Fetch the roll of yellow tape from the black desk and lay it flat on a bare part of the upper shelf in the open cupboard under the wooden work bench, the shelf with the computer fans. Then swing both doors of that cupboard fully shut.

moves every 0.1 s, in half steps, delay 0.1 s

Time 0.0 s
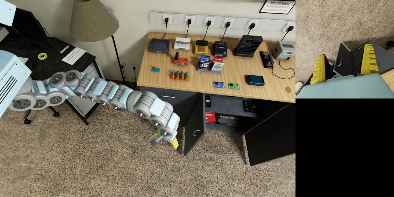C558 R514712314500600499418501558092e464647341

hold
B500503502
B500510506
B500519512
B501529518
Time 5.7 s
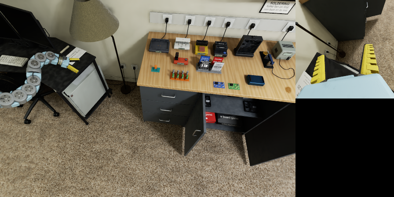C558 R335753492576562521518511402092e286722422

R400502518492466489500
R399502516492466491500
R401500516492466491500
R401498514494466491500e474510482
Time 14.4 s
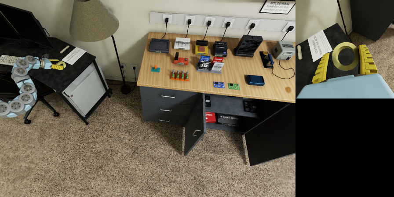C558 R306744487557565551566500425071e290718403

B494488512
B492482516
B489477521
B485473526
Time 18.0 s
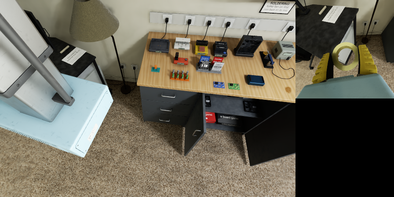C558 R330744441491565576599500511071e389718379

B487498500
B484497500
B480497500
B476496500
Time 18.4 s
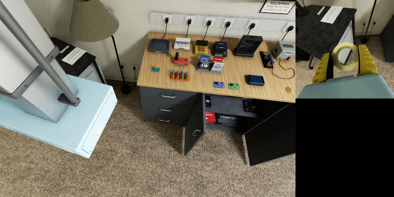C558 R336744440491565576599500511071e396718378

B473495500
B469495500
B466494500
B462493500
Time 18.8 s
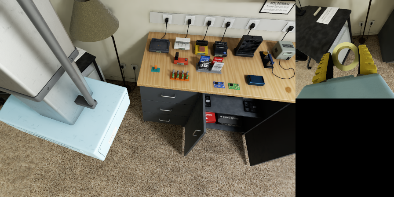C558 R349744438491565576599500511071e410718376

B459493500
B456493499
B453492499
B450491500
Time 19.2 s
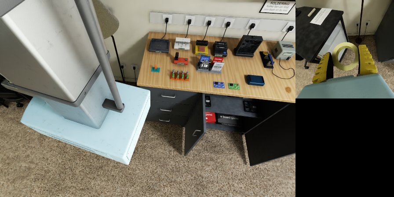C558 R368744435492565576599500511071e429718373

B447491500
B444491499
B442490499
B439489500
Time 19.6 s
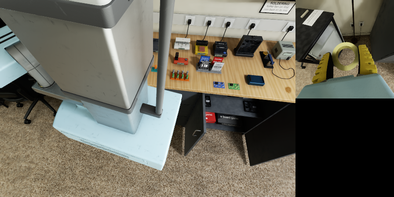C558 R392744432492565576599500511071e454718369

B437489500
B435489500
B434489499
B432488499
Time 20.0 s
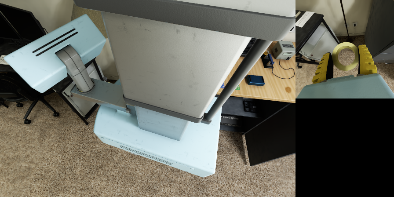C558 R420744427492565576599500511071e483718365

B431487499
B429488500
B428488500
B428487499
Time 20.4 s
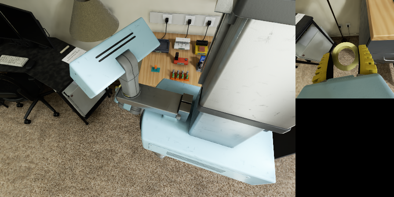C558 R452744422492565576599500510071e514718360

B427487499
B427487500
B426487500
B426487499
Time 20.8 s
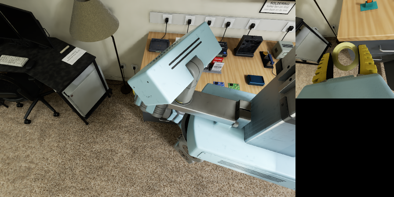C558 R484744418492565576599500510071e547718355

B427487499
B428487499
B428487500
B428487500
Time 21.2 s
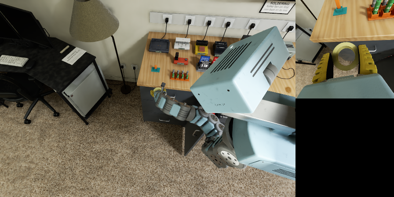C558 R517744413492565576599500510071e579718350

B429487499
B431488499
B433488500
B435488500
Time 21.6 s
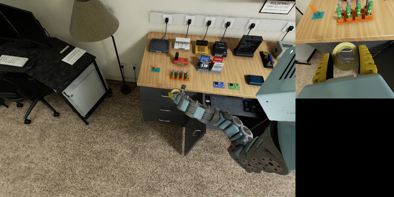C558 R549744408492565576600500510071e610718345

B436489499
B438489499
B440489500
B443489500
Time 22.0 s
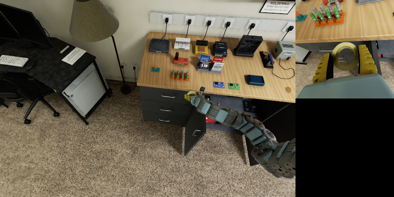C558 R577744404492565576600500510071e638718341

B446490499
B448491499
B451491500
B454491500
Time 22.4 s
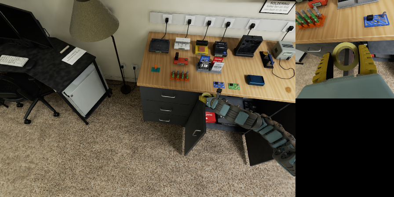C558 R601744400492565576600500510071e662718337

B457492500
B460493500
B464493499
B467494499
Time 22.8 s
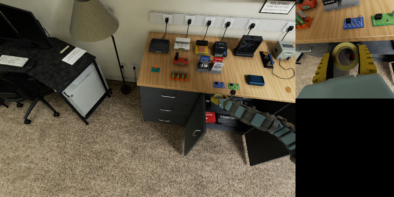C558 R620744397493565576600500510071e680718335

B471495500
B474495500
B478496500
B482496500
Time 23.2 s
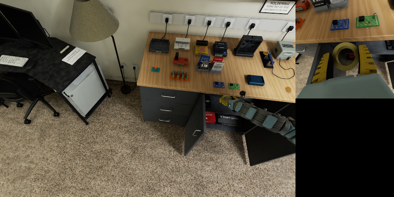C558 R633744396493565576600500509071e692718333

B486497500
B489499500
B493499500
hold
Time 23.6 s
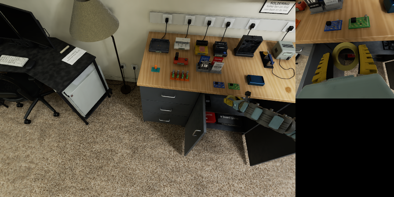C558 R638744394493565576600500510071e697718332

hold
hold
hold
hold
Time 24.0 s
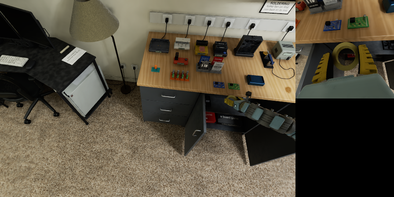C558 R639744395493565576600500509071e696718332

hold
R500502500
R500512500e500512500
R500524500e500526500
R500536500e500538500
R500546500e502544500
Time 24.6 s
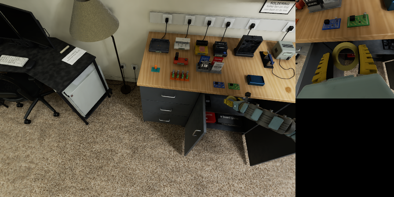C558 R639748395493565576600500509071e697723332

R500554500e502548498
R500550500e502546498
R500542500e500542500
R500540498e500540500
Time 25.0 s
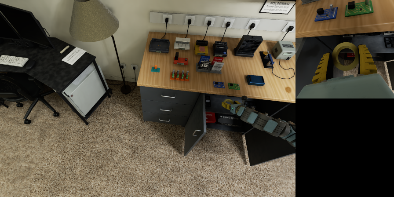C558 R639759395493564576600500510071e697733332

R500540498e500540500
R500542500e500542500
R500542500e500542500
R500540500e500540500
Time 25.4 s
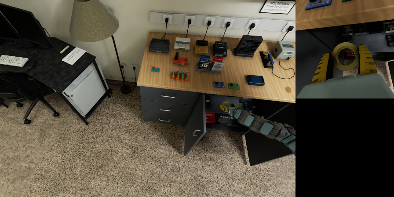C558 R639768395493565576600500509071e697743332

R500538500e500540500
R500538500e500540500
R500532500e500538502
R500520500e498528502
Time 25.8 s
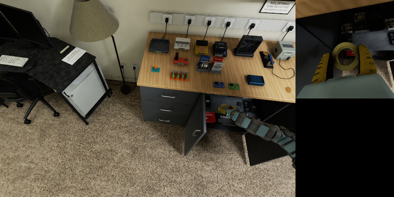C558 R639777395493565576600500509071e697751332

hold
hold
hold
hold
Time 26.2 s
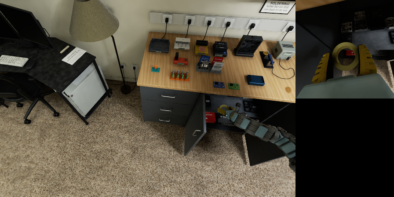C558 R639778395493565576600500509071e696753332

hold
R510528500500506500500
R522558500498512500500
R533578502498516500500
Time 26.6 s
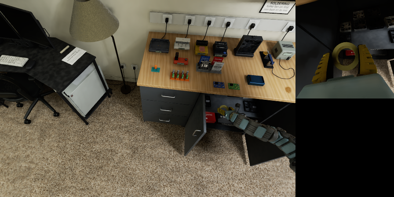C558 R641784395496565576600501505071e697755331

R541588511498518498500
R547588522498516498500
R549582532498512500500
R552578541498510500500
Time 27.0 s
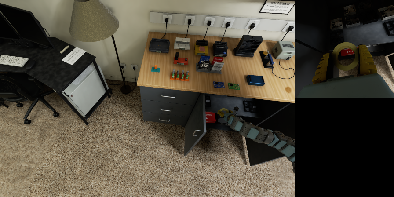C558 R650803400505566575600500493071e699763328

R554574549498510500500
R552568553498508500500
R551564556500506500500e509530506
R552562560500504502500e506530509
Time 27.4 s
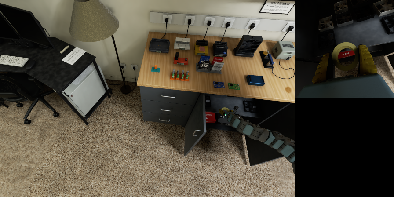C558 R661819411510567574599499487071e701769330

R554560563500504502500
R555554565
R554552563500502500500
R548548562500502500500e477526518
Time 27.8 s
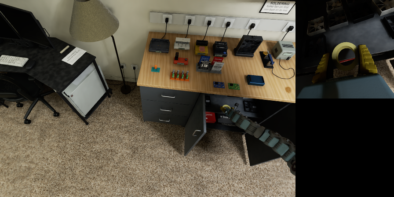C558 R673831426511567573599500485071e700774334

R542546562e465532519
R530546551e459522522
R517544540
R510540533
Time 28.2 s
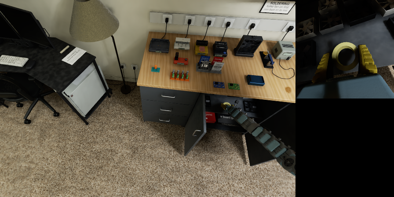C558 R680842437511567573599500484071e691778340

R505538528500502500500e449502530
R502532520e456498526
R498526511500500500522e463492521
R498520498e476492511
